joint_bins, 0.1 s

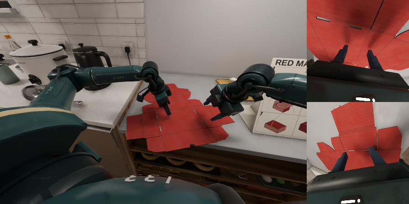R joints 101 22 -98 95 -91 67 -59, 508 2 942, 27 25 -93, -69 -63 -37, 66. L joints 83 60 -81 118 -95 72 10, 449 184 914, 25 -29 -92, 74 67 -1, 59. Torso joints 325. Base. Head 32 40. Camera 101 45 1263, 65 41 -64, 53 -85 0

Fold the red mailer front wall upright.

124 119 127 109 130 130 117 153 126 128 127 128 126 126 128 136 128 128 128 128 128 128
